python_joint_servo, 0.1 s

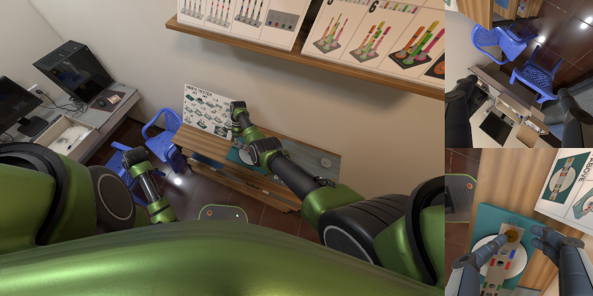R joints -18 40 36 9 -112 13, 588 -37 140, 5 1 -100, 99 10 5, 38, tips 0 -28 145, 12 28 147, -12 27 146. L joints 35 -18 124 -26 -106 -32, 327 462 224, 42 39 -82, -90 5 -44, 126, tips 0 75 145, 12 -74 147, -12 -74 147. Torso joints 825. Base. Camera 96 6 989, 44 4 -90, 8 -100 0
right.servo_j([-0.321, 0.707, 0.623, 0.150, -1.960, 0.234])
right.gripper.move(0.038)
right.move_thumb(0.000, -0.028, 0.145)
right.move_index(0.012, 0.028, 0.147)
right.move_middle(-0.012, 0.027, 0.146)
left.servo_j([0.613, -0.309, 2.167, -0.446, -1.848, -0.562])
left.gripper.move(0.126)
left.move_thumb(0.000, 0.075, 0.145)
left.move_index(0.012, -0.074, 0.147)
left.move_middle(-0.012, -0.074, 0.147)
torso.move(0.825)
base.move(0.000, 0.000, 0.000)

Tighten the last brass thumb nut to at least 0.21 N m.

right.servo_j([-0.386, 0.688, 0.658, -0.228, -1.958, -0.365])
right.move_index(0.012, 0.027, 0.147)
left.servo_j([0.614, -0.310, 2.168, -0.446, -1.848, -0.562])
